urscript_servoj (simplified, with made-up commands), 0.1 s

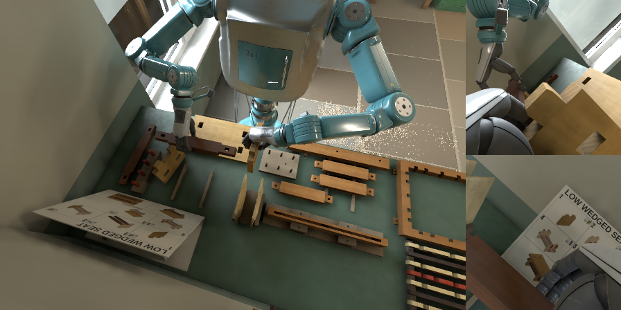R joints 64 44 -60 122 36 -85 62, 503 -152 191, 8 6 -99, 99 9 9, 37, tips 16 17 125, 21 69 125, 4 70 125. L joints 68 42 -63 107 94 -62 -32, 442 71 188, 1 -15 -99, -6 99 -15, 16, tips 15 -31 124, 21 -62 125, 4 -62 126. Torso joints 320. Base. Camera 798 152 860, -40 -19 -90, -34 94 -5
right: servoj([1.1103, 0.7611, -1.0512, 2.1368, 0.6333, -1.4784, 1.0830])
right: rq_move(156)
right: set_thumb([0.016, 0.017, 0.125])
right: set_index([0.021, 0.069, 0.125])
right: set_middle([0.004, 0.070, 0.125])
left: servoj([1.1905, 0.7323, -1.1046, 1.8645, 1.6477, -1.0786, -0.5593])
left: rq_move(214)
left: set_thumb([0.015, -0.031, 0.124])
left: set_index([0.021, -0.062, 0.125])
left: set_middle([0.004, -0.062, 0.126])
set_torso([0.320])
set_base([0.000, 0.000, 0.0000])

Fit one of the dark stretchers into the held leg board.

right: servoj([1.0845, 0.6920, -1.0877, 2.1171, 0.5581, -1.4873, 1.1202])
right: rq_move(196)
right: set_thumb([0.017, 0.033, 0.122])
right: set_index([0.021, 0.059, 0.123])
right: set_middle([0.004, 0.066, 0.124])
left: servoj([1.1900, 0.7309, -1.1047, 1.8640, 1.6450, -1.0762, -0.5604])
left: rq_move(254)
left: set_thumb([0.015, -0.046, 0.120])
left: set_index([0.021, -0.053, 0.122])
left: set_middle([0.004, -0.057, 0.124])
set_base([0.000, 0.000, 0.0004])
